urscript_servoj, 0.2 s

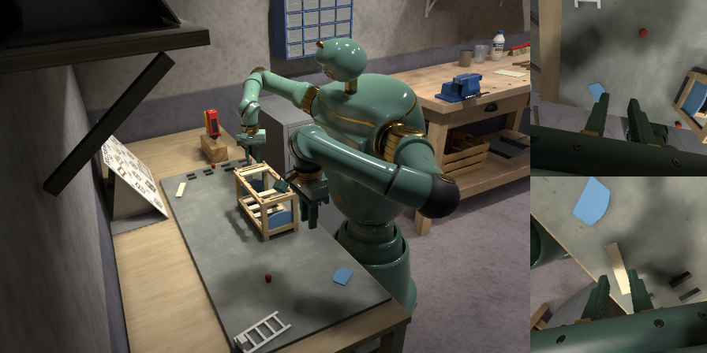R joints 137 74 -125 140 -116 97 -32, 367 -292 84, 1 1 -100, 91 -42 0, 27. L joints 112 63 -76 113 -130 137 0, 461 309 199, 0 0 -100, 0 -100 0, 27. Torso joints 209. Base. Camera 852 991 763, -33 -81 -48, -91 42 -7
servoj([2.3982, 1.2876, -2.1792, 2.4386, -2.0259, 1.6912, -0.5521]) # right
rq_move(193) # right
servoj([1.9568, 1.1046, -1.3347, 1.9774, -2.2632, 2.3870, 0.0083]) # left
rq_move(193) # left
set_torso([0.209])
set_base([0.000, 0.000, 0.0000])

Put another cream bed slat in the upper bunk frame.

servoj([2.2891, 1.3336, -2.1586, 2.4413, -2.1140, 1.6807, -0.6550]) # right
servoj([1.9535, 1.1057, -1.3310, 1.9782, -2.2666, 2.3897, 0.0055]) # left
